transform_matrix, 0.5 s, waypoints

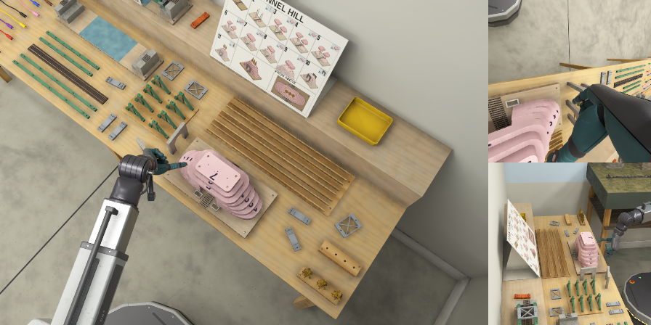R 669 277 141, 73 -27 -63, -27 73 -63, 64, tips 15 -10 122, 15 103 119, 6 36 87, -9 31 78, -19 32 71. Base. Camera 463 -206 1386, 27 23 -93, 66 -75 0
matrix: -0.631 -0.273 0.726 0.669 -0.627 0.730 -0.271 0.277 -0.456 -0.627 -0.632 0.141; gripper: 0.064; thumb: 0.015 -0.010 0.122; index: 0.015 0.103 0.119; middle: 0.006 0.036 0.087; ring: -0.009 0.031 0.078; little: -0.019 0.032 0.071
base: 0.000 0.000 0.000

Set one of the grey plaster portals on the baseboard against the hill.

matrix: -0.830 0.127 0.543 0.659 0.022 0.981 -0.195 0.386 -0.557 -0.150 -0.817 0.128; gripper: 0.065; index: 0.016 0.102 0.119; ring: -0.008 0.032 0.078; little: -0.018 0.032 0.071
